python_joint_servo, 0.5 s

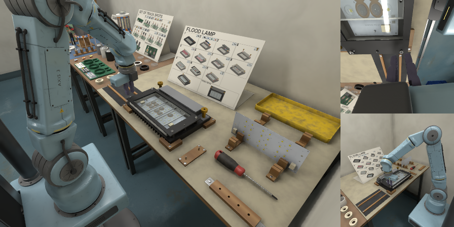R joints -14 12 17 119 -20 59 97, 400 189 88, 0 0 -100, -98 -20 0, 16. Torso joints 336. Base. Camera 99 -479 499, 48 63 -61, 78 -63 -3
arm.servo_j([-0.248, 0.201, 0.297, 2.073, -0.352, 1.025, 1.688])
arm.gripper.move(0.016)
torso.move(0.336)
base.move(0.000, 0.000, 0.000)

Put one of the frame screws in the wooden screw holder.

arm.servo_j([-0.210, 0.227, 0.352, 2.113, -0.359, 0.953, 1.746])
